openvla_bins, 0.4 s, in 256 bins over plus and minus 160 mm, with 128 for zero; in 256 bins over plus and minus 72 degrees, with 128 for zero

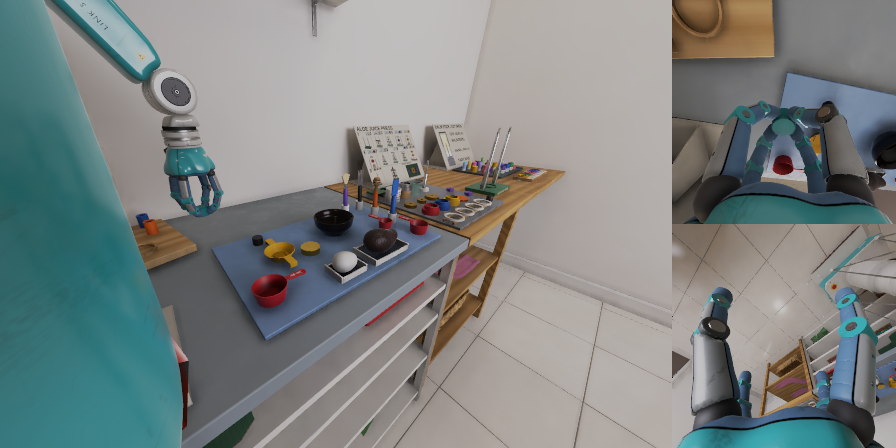R 505 18 -184, 0 91 42, -64 -33 70, 126, tips 0 -73 123, 72 0 123, 0 72 123, -72 0 123. L -286 -32 478, 0 91 42, -10 -42 90, 17, tips 0 15 122, 15 0 122, 0 -16 122, -16 0 122. Base. Head 50 25. Camera 292, 0 -91 -42

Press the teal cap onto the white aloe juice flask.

128 128 128 128 128 128 255 128 128 128 128 128 128 128 128 128 128 128 128 41 112 128 128 128 128 6 128 128 128 128 128 128 128 128 128 128 128 128 128 128 128 128 128
